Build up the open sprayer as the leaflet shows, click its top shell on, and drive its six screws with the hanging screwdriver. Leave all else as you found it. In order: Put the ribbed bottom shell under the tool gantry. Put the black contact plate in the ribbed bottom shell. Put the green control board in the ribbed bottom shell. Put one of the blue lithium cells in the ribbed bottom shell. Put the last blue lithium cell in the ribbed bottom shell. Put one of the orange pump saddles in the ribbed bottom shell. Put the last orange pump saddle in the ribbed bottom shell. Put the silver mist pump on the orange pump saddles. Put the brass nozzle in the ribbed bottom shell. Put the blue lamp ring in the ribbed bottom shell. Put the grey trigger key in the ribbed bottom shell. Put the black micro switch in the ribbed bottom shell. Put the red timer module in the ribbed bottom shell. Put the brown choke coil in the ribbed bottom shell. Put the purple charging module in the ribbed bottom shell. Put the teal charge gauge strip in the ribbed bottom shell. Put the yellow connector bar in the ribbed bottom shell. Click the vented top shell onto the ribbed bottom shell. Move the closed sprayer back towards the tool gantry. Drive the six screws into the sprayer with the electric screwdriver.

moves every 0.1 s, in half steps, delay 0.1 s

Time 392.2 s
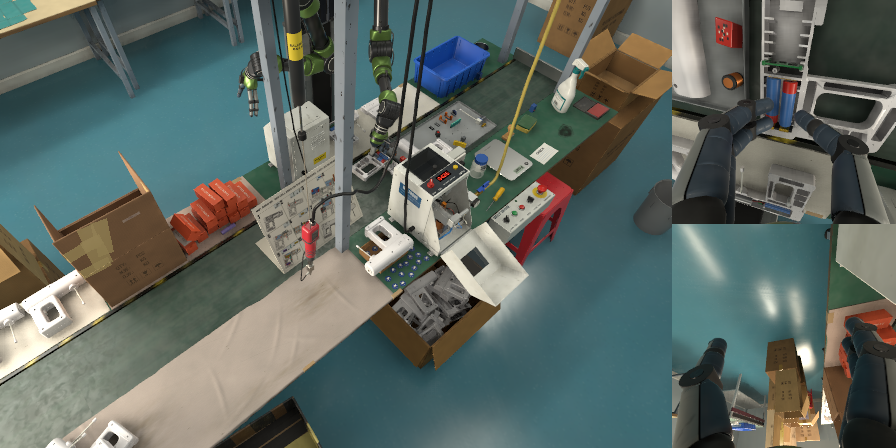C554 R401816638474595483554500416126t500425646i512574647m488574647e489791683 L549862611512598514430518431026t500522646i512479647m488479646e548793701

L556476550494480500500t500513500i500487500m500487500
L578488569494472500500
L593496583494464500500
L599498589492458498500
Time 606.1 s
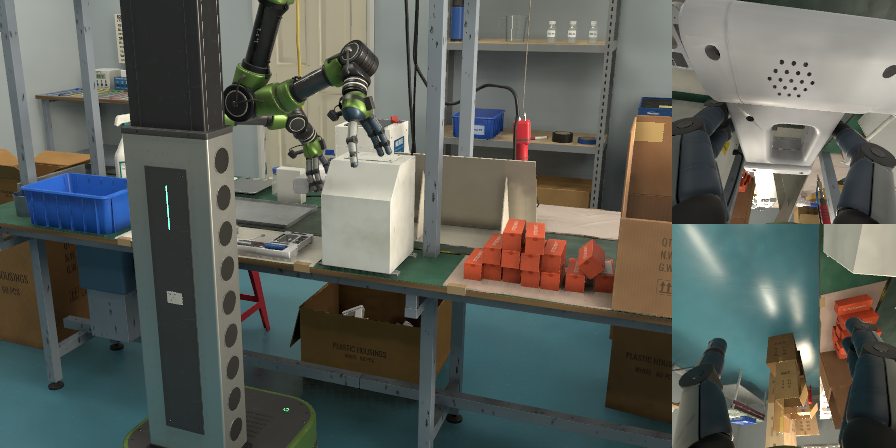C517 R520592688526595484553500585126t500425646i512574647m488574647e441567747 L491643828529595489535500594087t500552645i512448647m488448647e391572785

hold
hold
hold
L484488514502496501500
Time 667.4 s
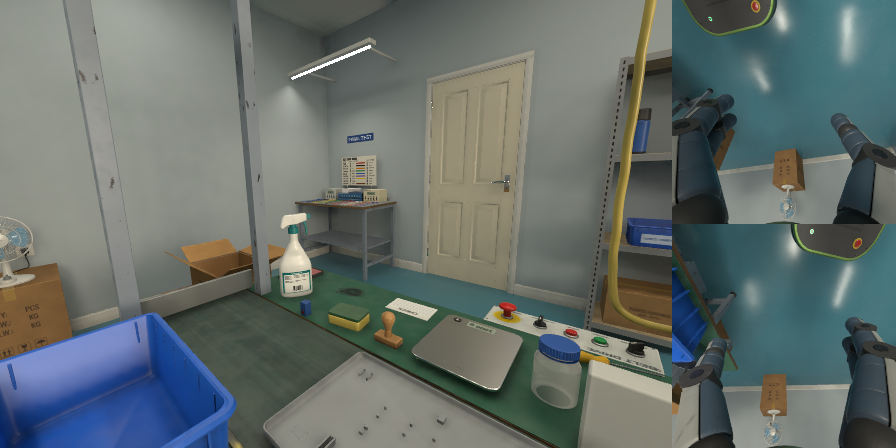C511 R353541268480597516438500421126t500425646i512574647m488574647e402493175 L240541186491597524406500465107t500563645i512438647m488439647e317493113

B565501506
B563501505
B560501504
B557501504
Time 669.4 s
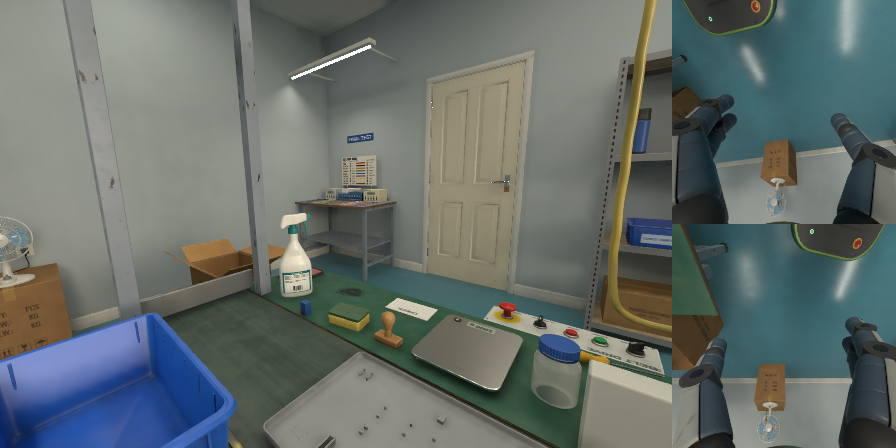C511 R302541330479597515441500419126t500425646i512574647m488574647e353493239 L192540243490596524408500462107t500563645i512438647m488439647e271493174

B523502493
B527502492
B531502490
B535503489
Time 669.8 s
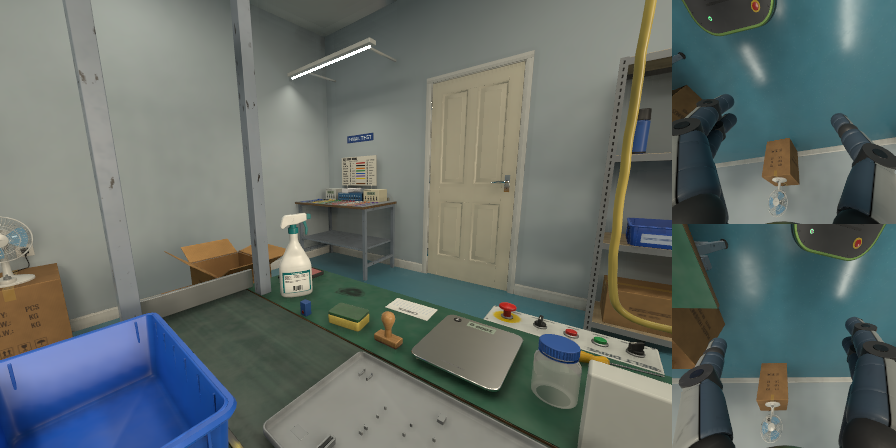C511 R296541337480597516440500420126t500425646i512574647m488574647e347493244 L185541252490597524407500464107t500563645i512438647m488439647e264493181

B539503488
B543503487
B547504485
B551504484
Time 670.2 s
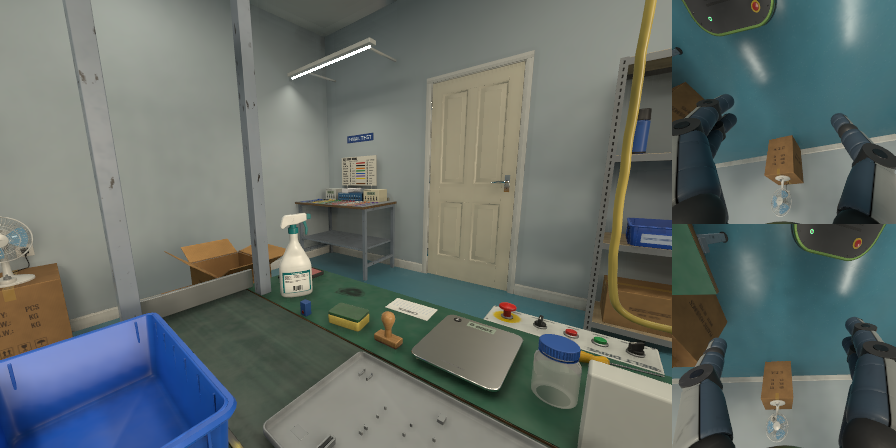C511 R288541350480597517437500423126t500425646i512574647m488574647e332493258 L173541271491596525405500468107t500563645i512438647m488439647e246493198

B554504483
B557504483
B560504482
B563504481
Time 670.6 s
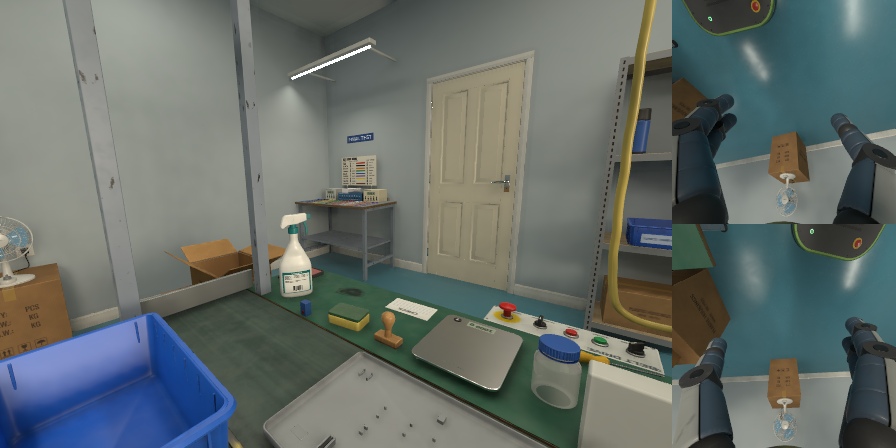C511 R278541368481597517433500426126t500425646i512574647m488574647e317493274 L159541294493597525404500472107t500563645i512438647m488439647e228493219

B565505479
B567505479
B570505479
B571505478
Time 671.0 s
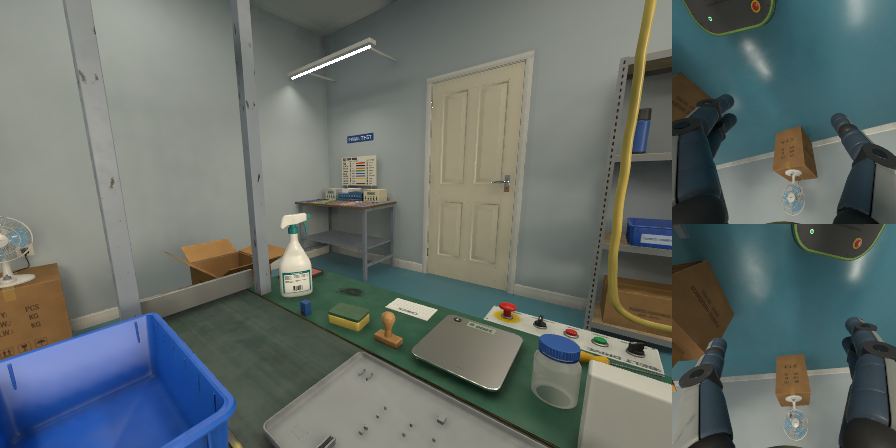C511 R267541390482597519428500430126t500425646i512574647m488574647e300493294 L144541323494597526402500478107t500563645i512438647m488439647e208493244

B572505477
B573505477
B574505477
B574505477
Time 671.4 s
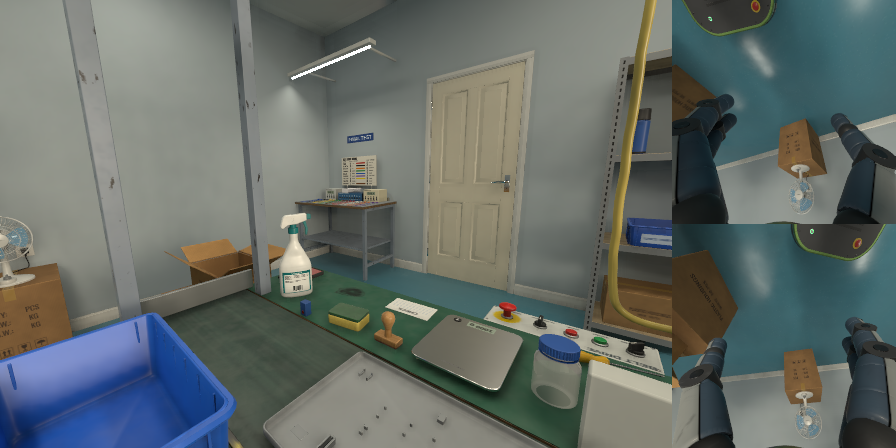C511 R256541415484597520424500436126t500425646i512574647m488574647e283493316 L129541357496597526401500485107t500563645i512438647m488439647e188493274

B574505477
B574505477
B574505478
B573505478
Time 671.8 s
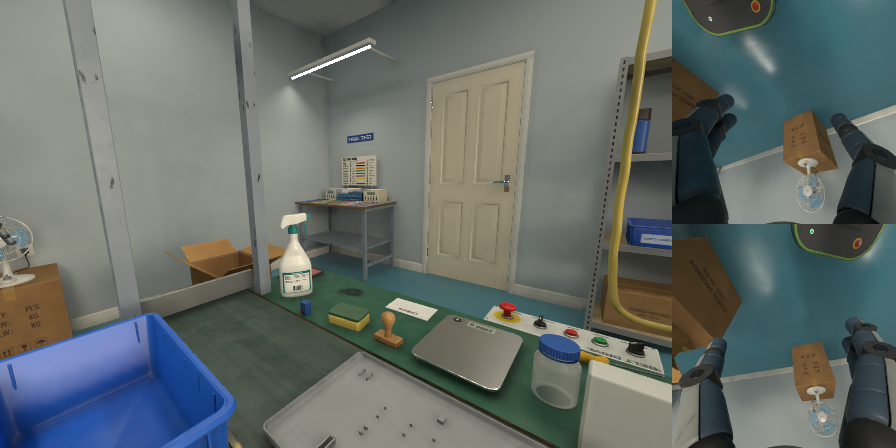C511 R249541437485597521420500440126t500425646i512574647m488574647e271493334 L118541388498597526400500491107t500563645i512438647m488439647e173493297

B572505478
B571504478
B569504478
B567505479
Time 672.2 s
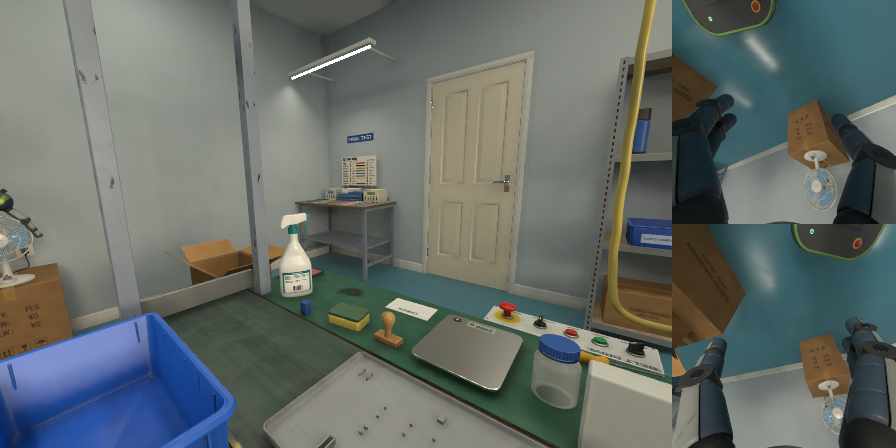C511 R241541463486597522416500446126t500425646i512574647m488574647e257493359 L108541422500597526400500498107t500563645i512438647m488439647e157493328

B565505480
B562504481
B559504482
B557504482
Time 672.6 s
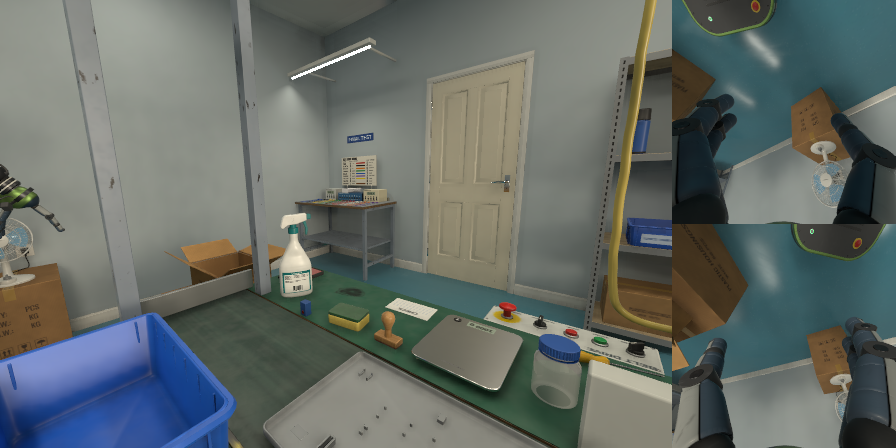C511 R237541487488597522413500451126t500425646i512574647m488574647e246493382 L101541454501597526400500504107t500563645i512438647m488439647e144493357

B554504483
B550504485
B546504486
B542503487
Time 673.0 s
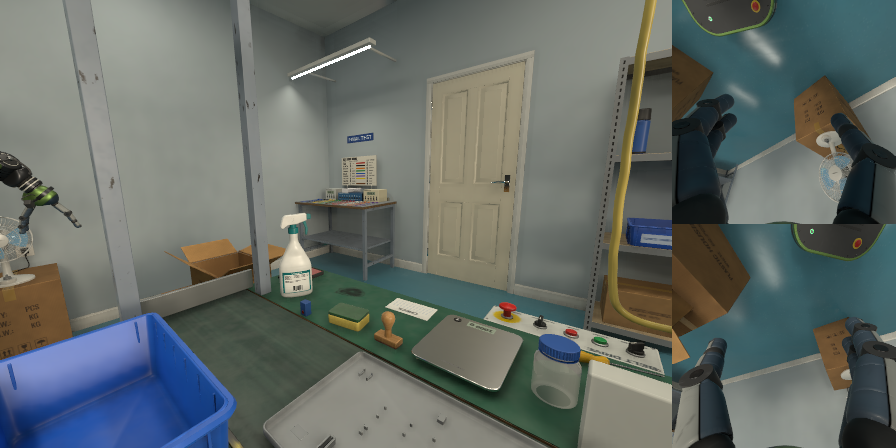C511 R234541507489597523410500456126t500425646i512574647m488574647e237493401 L097541481502597526400500509107t500563645i512438647m488439647e135493382

B539503488
B535503489
B530502490
B526502492
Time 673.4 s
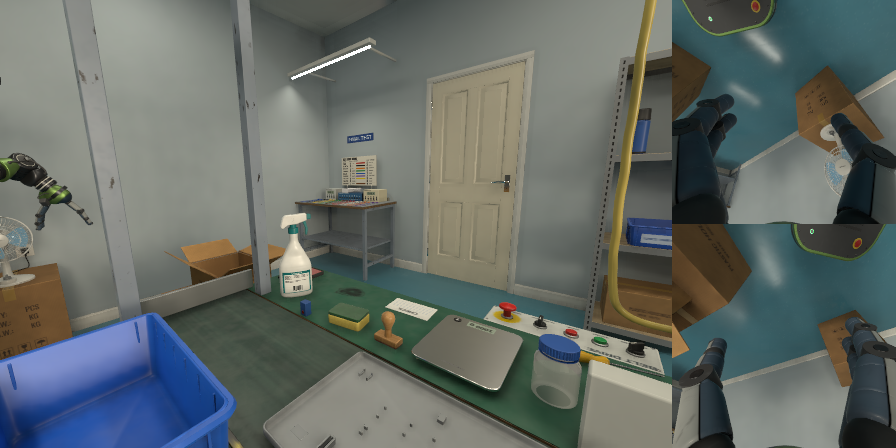C511 R232541523490597523409500459126t500425646i512574647m488574647e231493418 L094541503503597526401500513107t500563645i512438647m488439647e128493403

B522502494
B517502495
B512501496
B507500497
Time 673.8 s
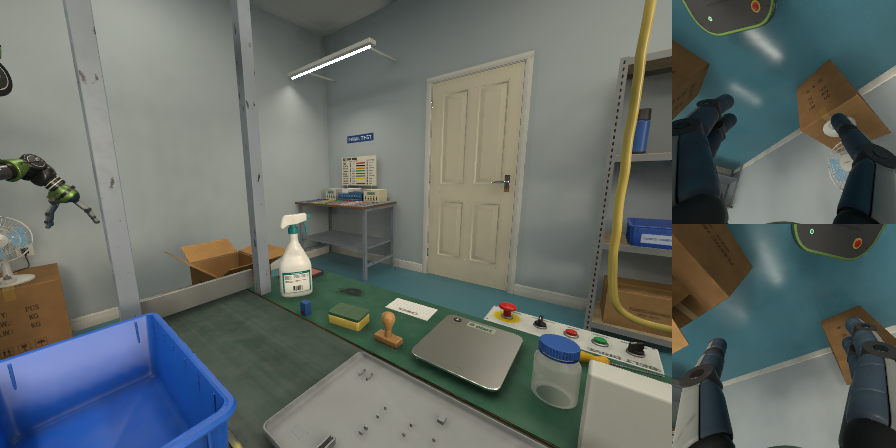C511 R232541530490597523408500461126t500425646i512574647m488574647e229493424 L093541512504597526401500515107t500563645i512438647m488439647e126493410

B503500499
B503501499
B507501496
B514501492
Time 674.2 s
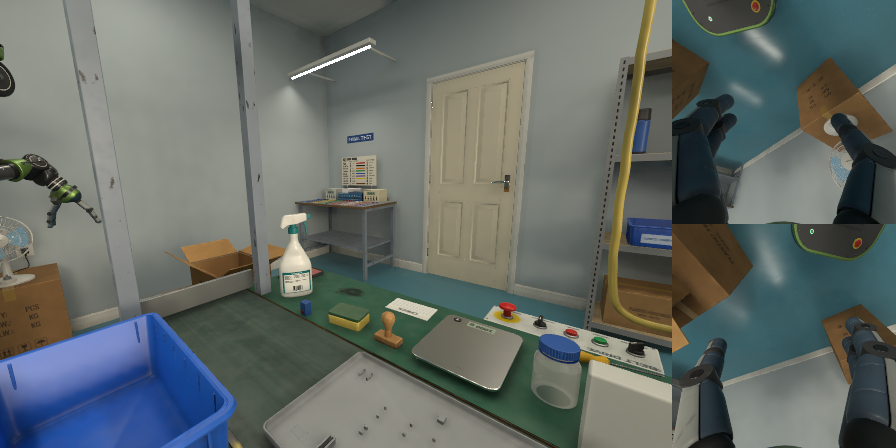C511 R232541531490597524408500461126t500425646i512574647m488574647e228493427 L093541514504596526401500516107t500563645i512438647m488439647e124493414

B520502489
B525503486
B530504484
B535504481
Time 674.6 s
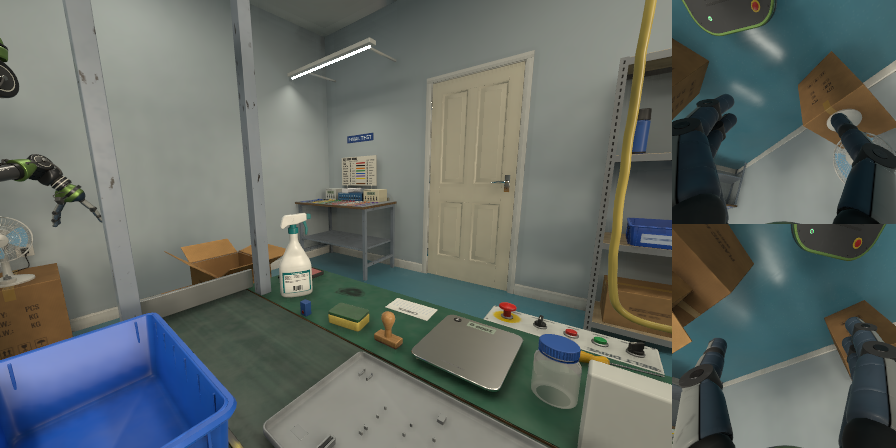C511 R232541537491597524407500464126t500425646i512574647m488574647e226493432 L093541524505596526402500519107t500563645i512438647m488439647e122493422

B540504478
B545504475
B549505472
B553505470
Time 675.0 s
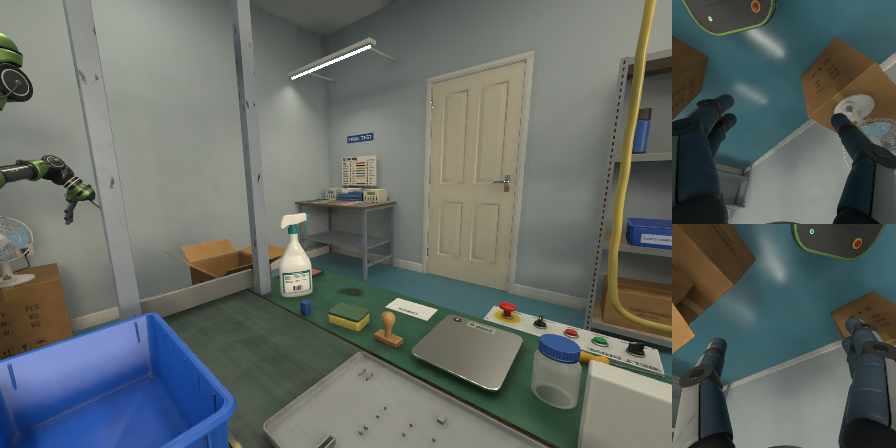C511 R233541549493597525404500470126t500425646i512574647m488574647e220493445 L094541545507596526403500525107t500563645i512438647m488439647e116493442

B557505468
B561506467
B564506465
B567506463
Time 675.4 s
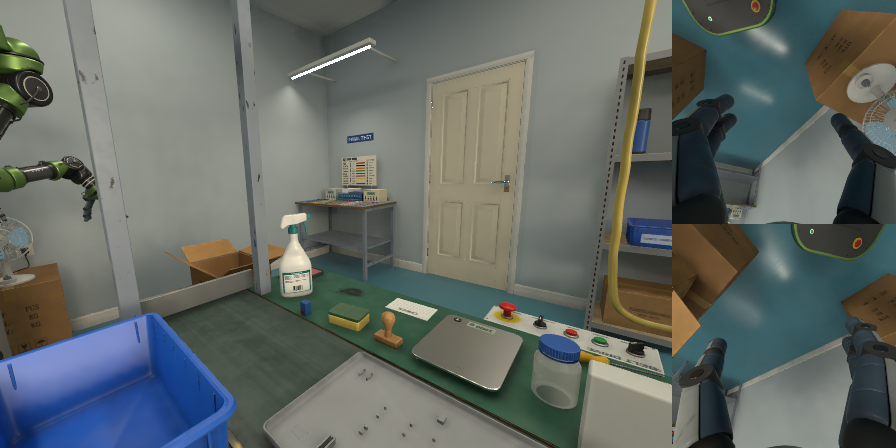C511 R238541570495597525402500481126t500425646i512574647m488574647e213493470 L099541581509596525406500535107t500563645i512438647m488439647e109493480

B569506462
B570506461
B571506460
B573507459
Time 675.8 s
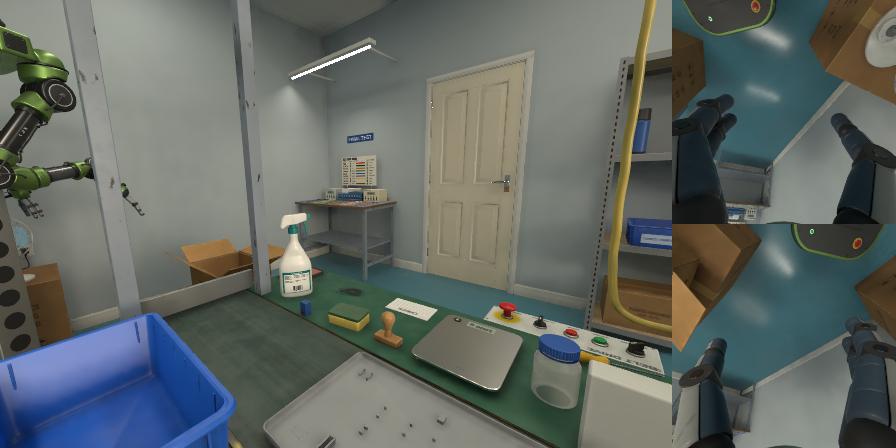C511 R244541588498597525400500491126t500425646i512574647m488574647e209493489 L106541614512597523410500545107t500563645i512438647m488439647e106493507

B574507459
B573506459
B573506460
B572506460
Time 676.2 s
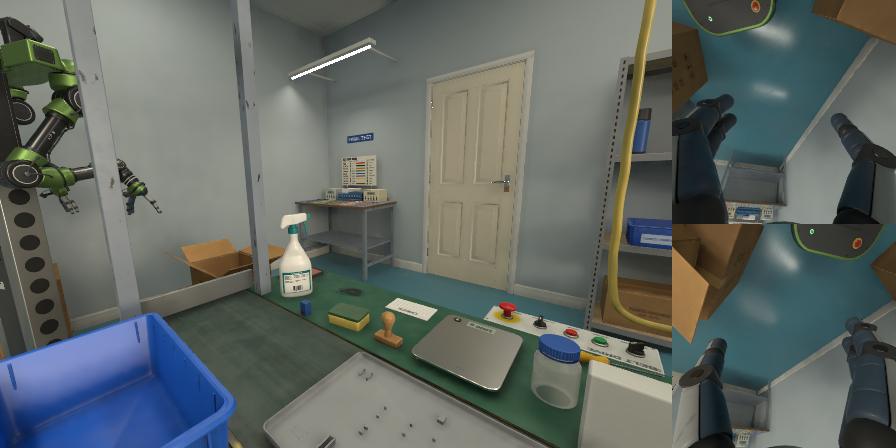C511 R253541610501597525400500503126t500425646i512574647m488574647e207493515 L120541652515597522417500555107t500563645i512438647m488439647e107493546

B571506461
B569506462
B567506463
B564506464
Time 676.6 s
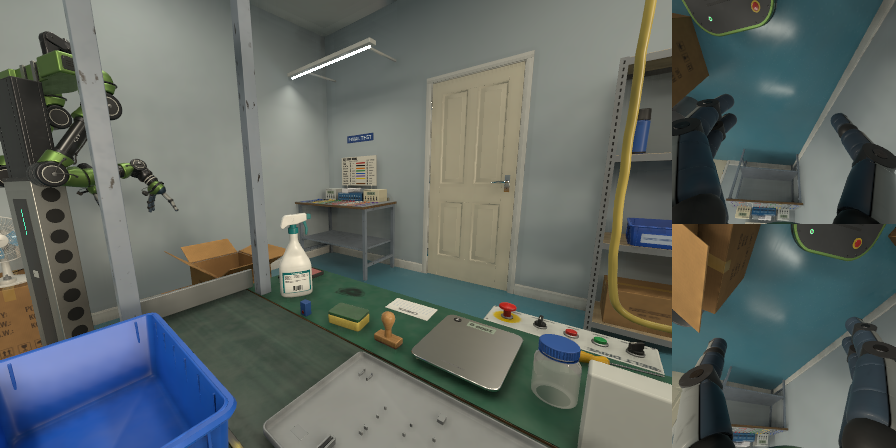C511 R267541632504597525401500516126t500425646i512574647m488574647e209493547 L141541691517597520425500566107t500563645i512438647m488439647e115493592

B562506465
B559506467
B555505470
B550505472
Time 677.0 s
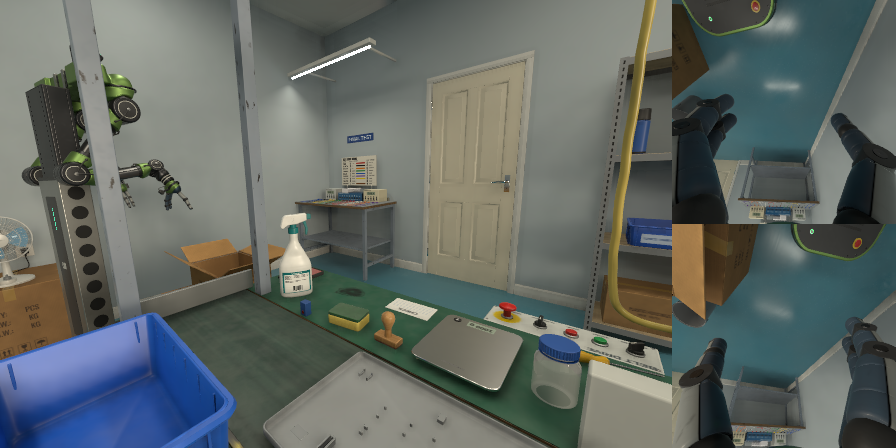C511 R278541645507597524403500525126t500425646i512574647m488574647e211493563 L157541716519597518431500572107t500563645i512438647m488439647e121493616

B546505474
B541504477
B537504480
B532504482
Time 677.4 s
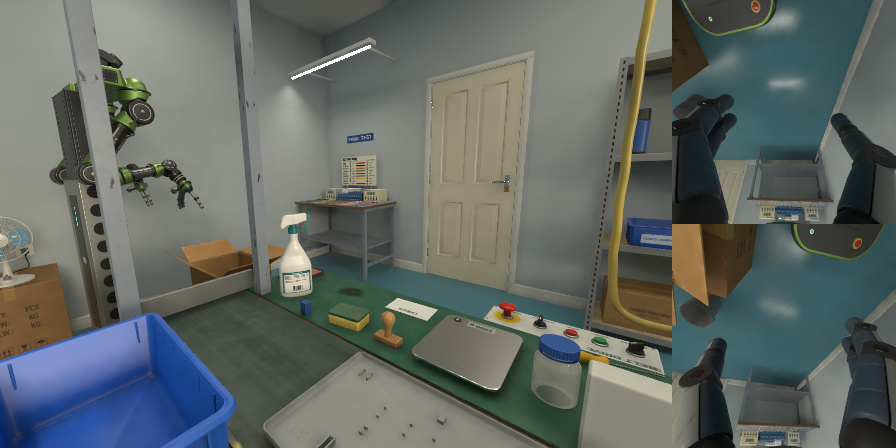C511 R288541656509597524406500533126t500425646i512574647m488574647e215493580 L174541736520597516437500578107t500563645i512438647m488439647e130493639

B526503485
B521502489
B516502492
B510501494
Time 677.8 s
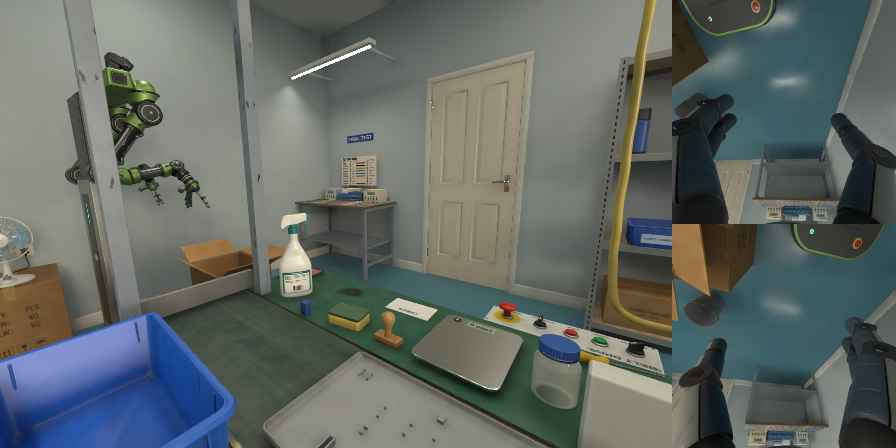C511 R295541663510597523407500537126t500425646i512574647m488574647e218493589 L184541748521597515441500580107t500563645i512438647m488439647e135493653

hold
hold
hold
hold
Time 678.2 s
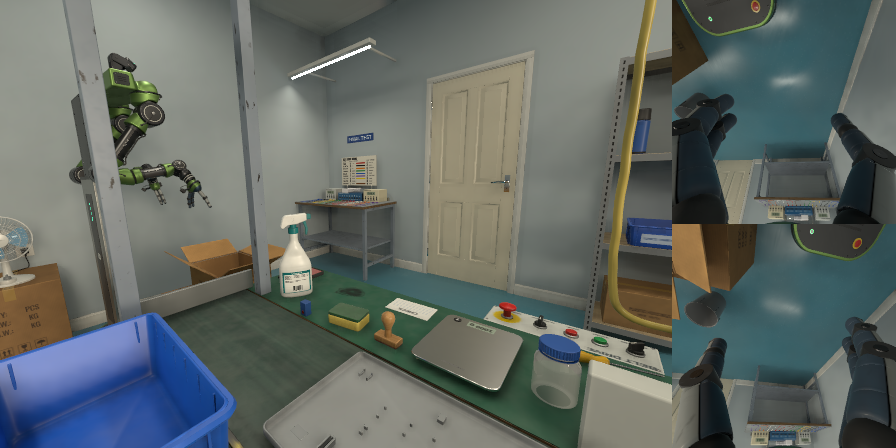C511 R296541663510597523408500538126t500425646i512574647m488574647e219493591 L186541750521597515441500581107t500563645i512438647m488439647e137493656

hold
hold
hold
B503500499
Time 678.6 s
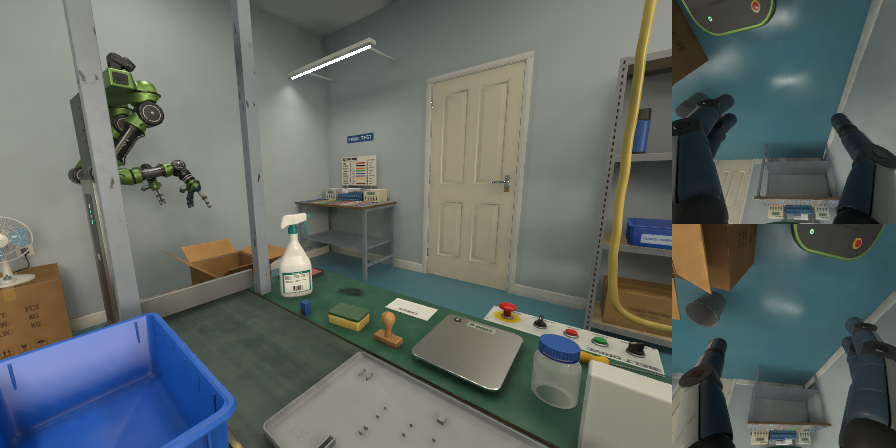C511 R296541663510597523408500538126t500425646i512574647m488574647e219493591 L186541749521597515441500581107t500563645i512438647m488439647e137493655

B509500497
B515500495
B522500493
B529501492
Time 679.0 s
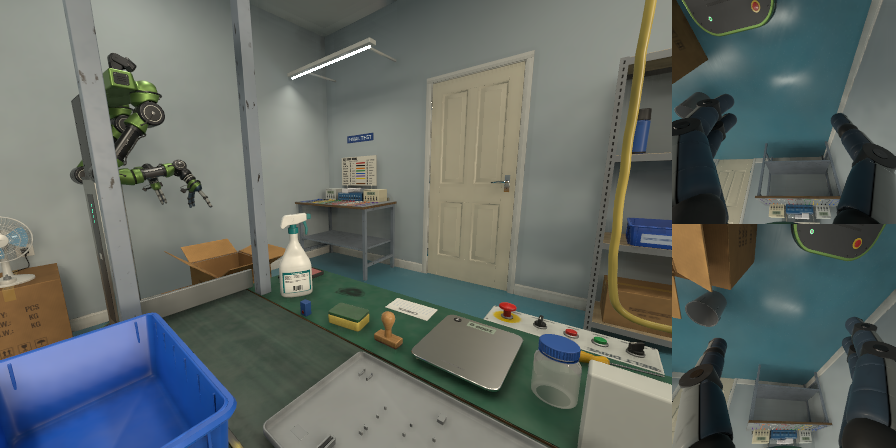C511 R297541664510597524408500539126t500425646i512574647m488574647e220493594 L188540751522596515442500582107t500563645i512438647m488439647e139493659

B536501490
B541501488
B546500486
B551500484
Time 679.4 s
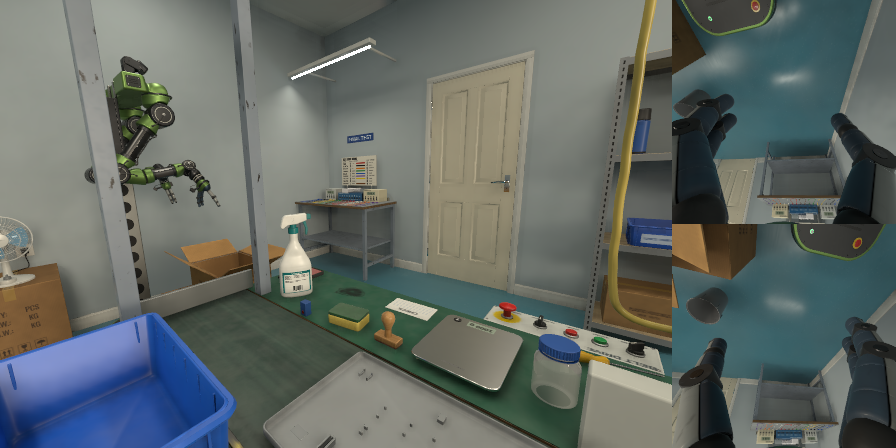C511 R307541674511597523409500542126t500425646i512574647m488574647e228493605 L201541764522596515445500583107t500563645i512438647m488439647e148493672

B556500483
B560501482
B564501481
B567500479
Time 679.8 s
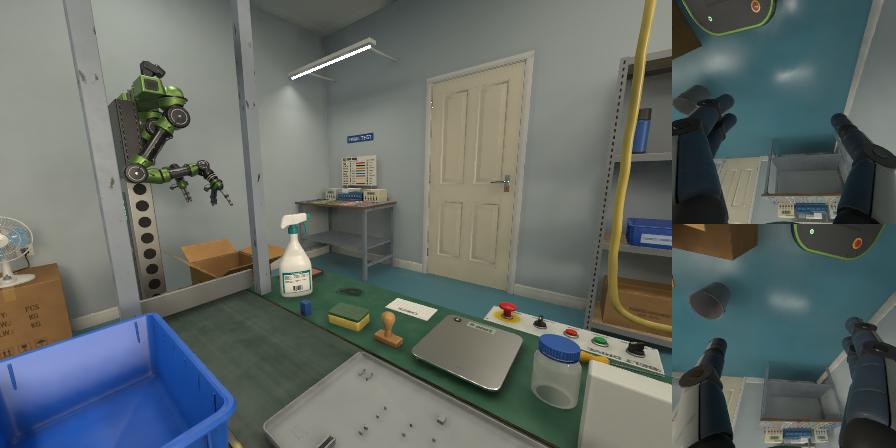C511 R323541687512597523411500546126t500425646i512574647m488574647e240493622 L221541782523596514449500586107t500563645i512438647m488439647e164493694

B569500479
B571500478
B572500478
B572500478
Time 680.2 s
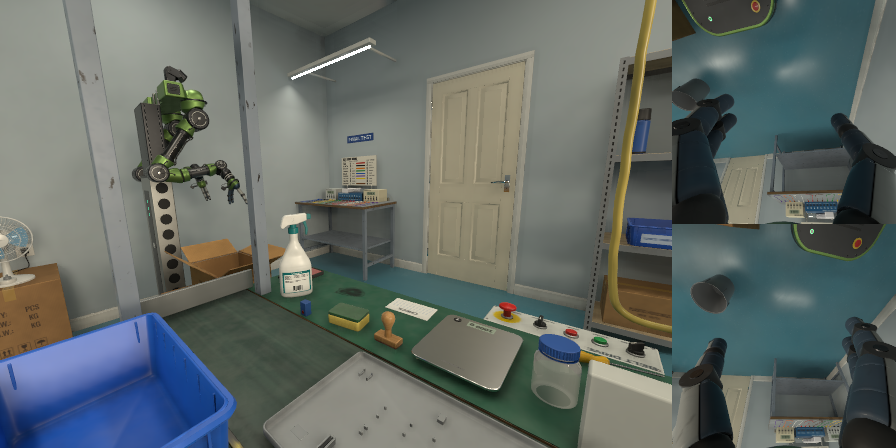C511 R343541703514597522414500552126t500425646i512574647m488574647e256493643 L248541804523597512454500589107t500563645i512438647m488439647e185493719

B572500478
B572500478
B570501479
B568501480
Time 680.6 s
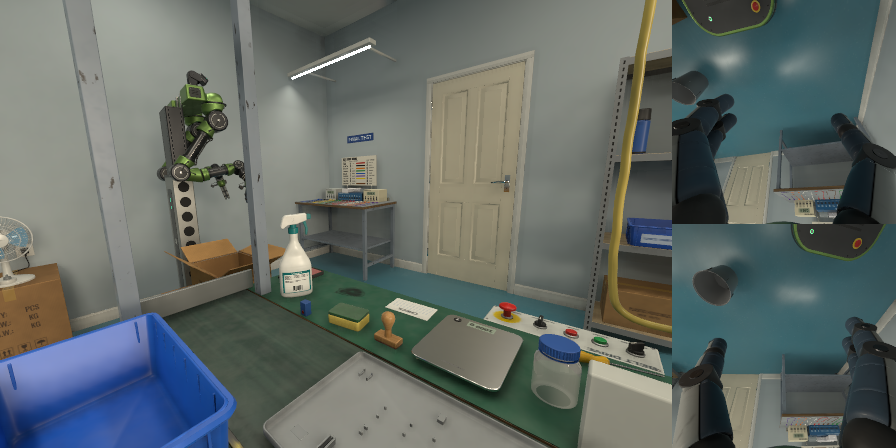C511 R366541717515597521418500557126t500425646i512574647m488574647e275493664 L278541825524597510460500592107t500563645i512438647m488439647e209493744

B565500480
B562500481
B558500482
B554500484
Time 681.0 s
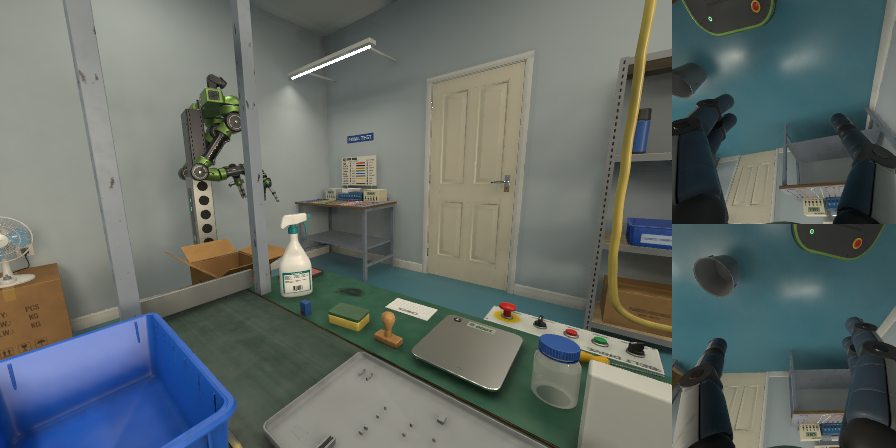C511 R387541730516597520422500562126t500425646i512574647m488574647e293493681 L306541843524597509466500594107t500563645i512438647m488439647e232493766

B549501485
B544501487
B538500488
B532500490
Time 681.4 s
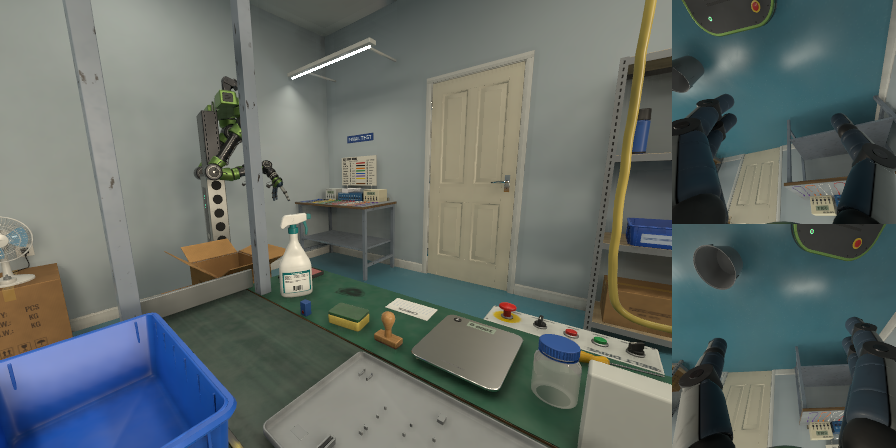C511 R404541738517597519425500566126t500425646i512574647m488574647e308493694 L328541855525597508470500596107t500563645i512438647m488439647e251493781

B525501492
B519501495
B512500497
B506500498
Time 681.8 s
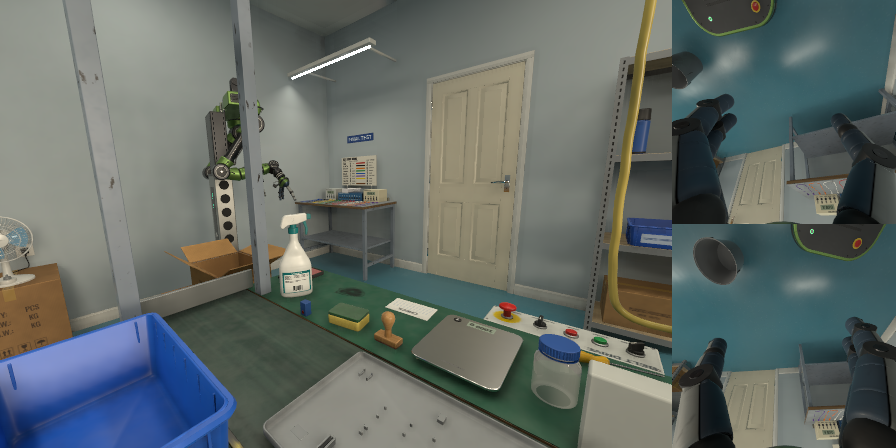C511 R414541743517597518426500568126t500425646i512574647m488574647e317493701 L341541861525597507473500596107t500563645i512438647m488439647e262493790

B503500498
B505500497
B509500494
B514500491
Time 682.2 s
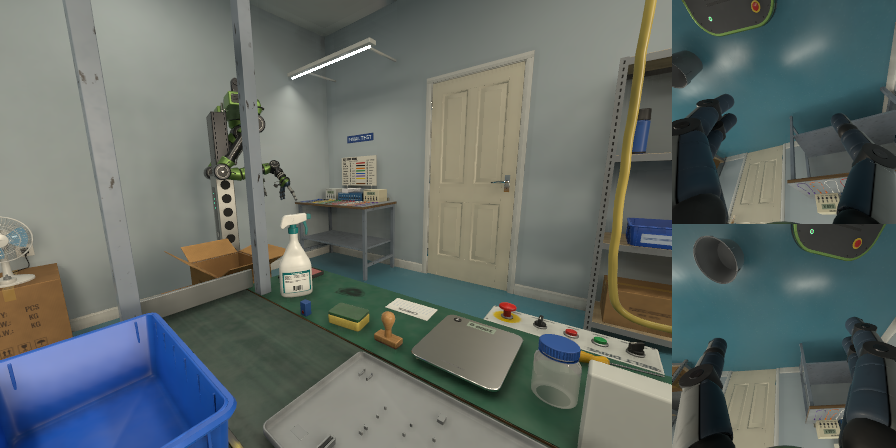C511 R415541742518597519427500568126t500425646i512574647m488574647e318493702 L342541862525596507474500596107t500563645i512438647m488439647e264493792

B518501489
B523501487
B527501484
B531500481
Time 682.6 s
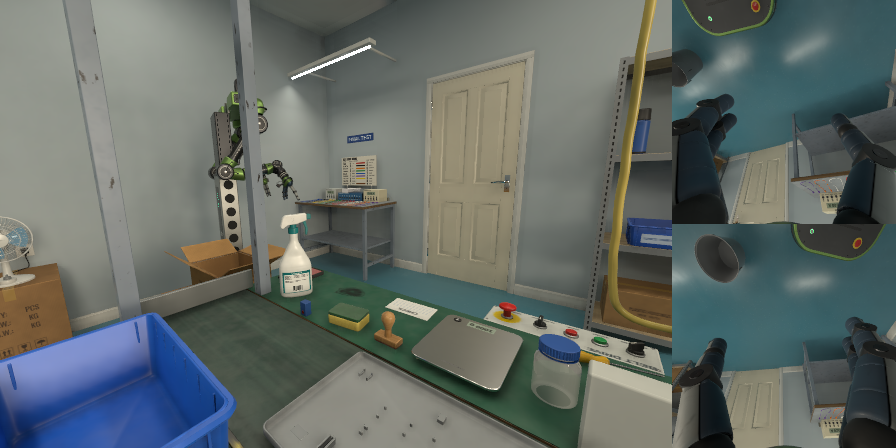C511 R420541744518597518429500570126t500425646i512574647m488574647e322493706 L351541865525596506477500597107t500563645i512438647m488439647e270493797

B534500479
B538500476
B542501474
B546501472
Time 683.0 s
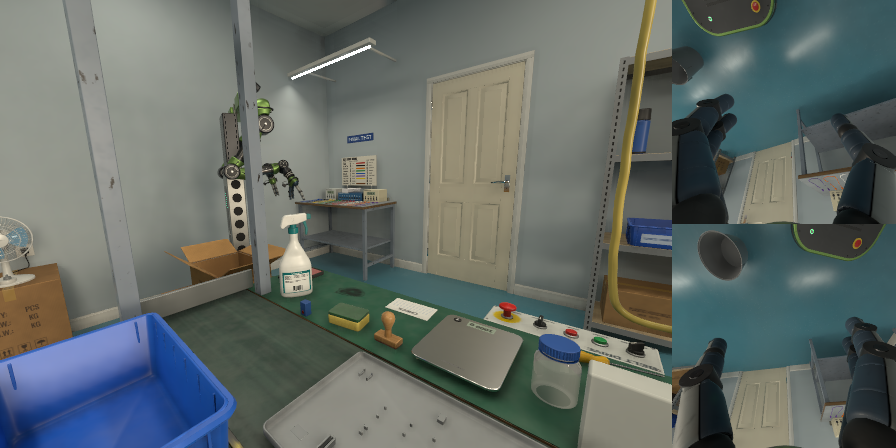C511 R432541745520597517434500575126t500425646i512574647m488574647e333493716 L373541871526596504484500599107t500563645i512438647m488439647e289493811

B550500470
B553500468
B555500466
B558500464
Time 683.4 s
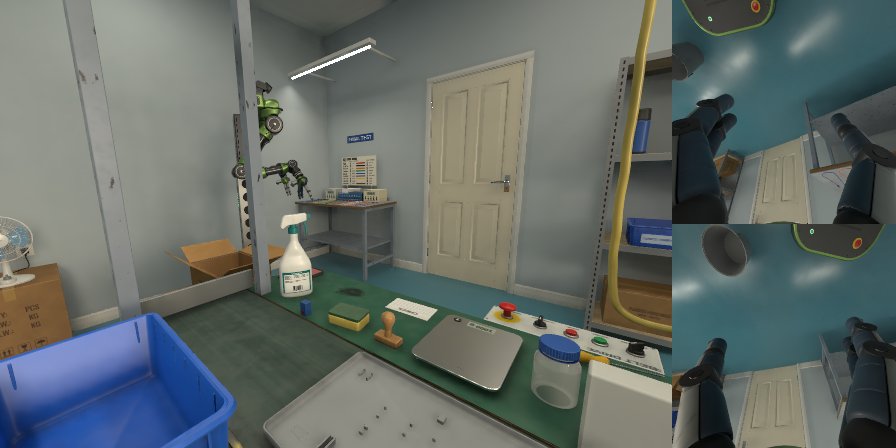C511 R447541746521597515441500580126t500425646i512574647m488574647e344493724 L397541877526596502492500600107t500563645i512438647m488439647e307493822

B561500462
B564500461
B566500460
B568500459
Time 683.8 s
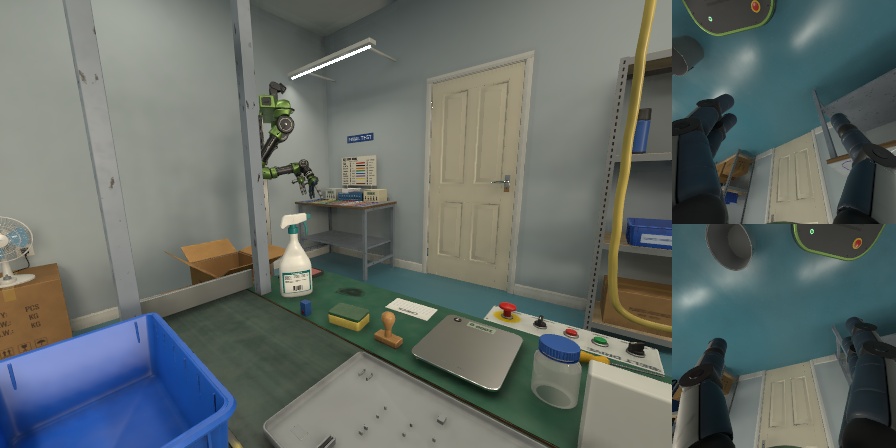C511 R466541745522597513450500587126t500425646i512574647m488574647e362493735 L432541881526596499503500600107t500563645i512438647m488439647e336493836

B569500458
B570499457
B572499456
B573499455
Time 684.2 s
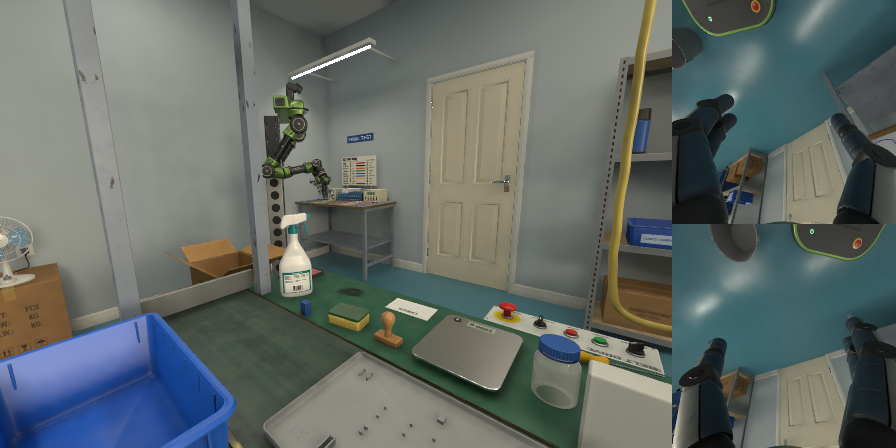C511 R489541742524597509461500592126t500425646i512574647m488574647e383493745 L472541881526597496516500599107t500563645i512438647m488439647e370493849

B574500454
B574500454
B575499454
B575499455
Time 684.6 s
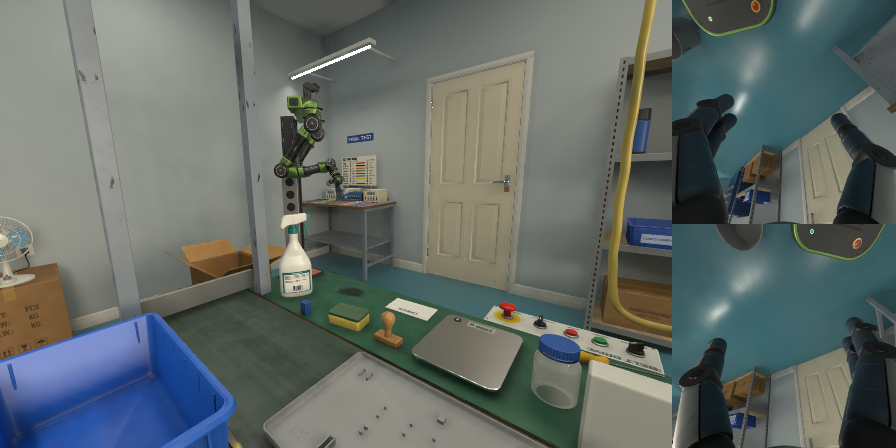C511 R511541735525597506474500597126t500425646i512574647m488574647e407493753 L514541875525597492529500596107t500563645i512438647m488439647e409493857

B574499455
B573500455
B573500455
B572500456
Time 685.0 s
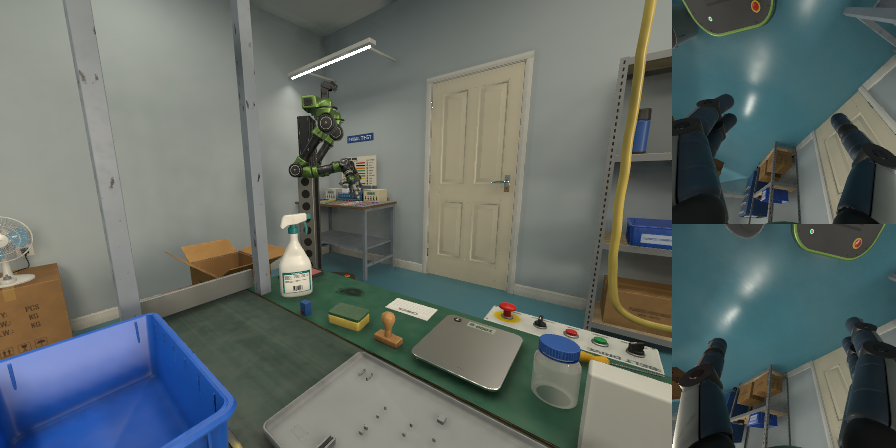C511 R534541725525597503488500599126t500425646i512574647m488574647e433493757 L555541863524597489542500591107t500563645i512438647m488439647e449493860

B570499457
B569499458
B567500459
B565500460
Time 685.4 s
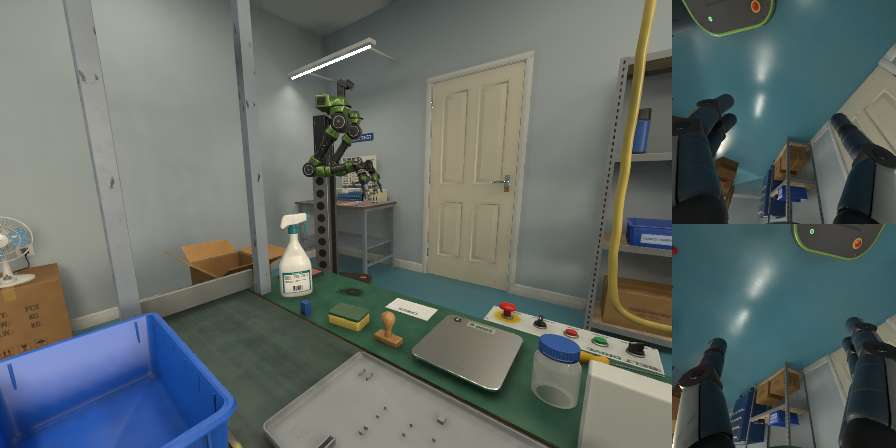C511 R553541713525597499501500600126t500425646i512574647m488574647e457493757 L592541847522597486553500585107t500563645i512438647m488439647e486493858

B563500461
B560500463
B557500465
B555500467
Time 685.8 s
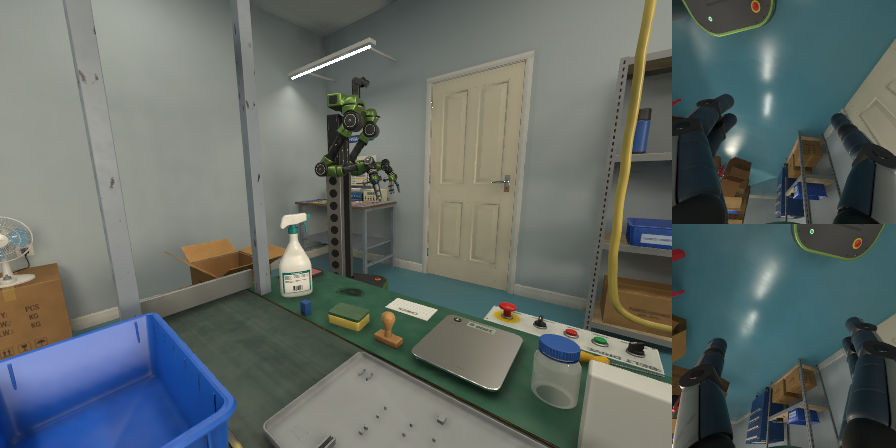C511 R571541698525597496514500599126t500425646i512574647m488574647e484493755 L627541826520597483564500577107t500563645i512438647m488439647e527493850

B552500468
B548500470
B544500473
B541501475
